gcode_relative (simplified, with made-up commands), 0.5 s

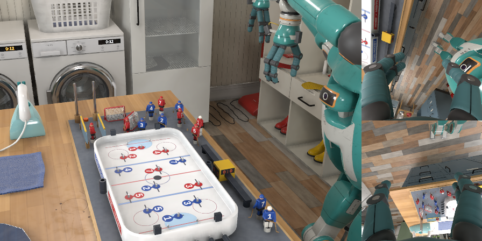R 309 -305 318, 1 0 -100, 0 100 0, 126, tips 0 -75 146, 12 74 147, -12 74 147. L 350 27 283, 4 1 -100, -89 -46 -4, 77, tips 0 52 146, 12 -43 147, -12 -43 147. Base. Camera 885 1177 718, -18 -88 -43, -98 20 1

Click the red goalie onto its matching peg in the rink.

T1 G91 G1 X0.0 Y-4.1 Z-4.7
T2 G91 G1 X-8.4 Y-3.2 Z-122.2 A0.5 B0.0 C-3.5 S44.7
T2 M100 (thumb) 0.0 -14.3 0.0
T2 M100 (index) 0.0 11.4 0.1
T2 M100 (middle) 0.0 11.4 0.1
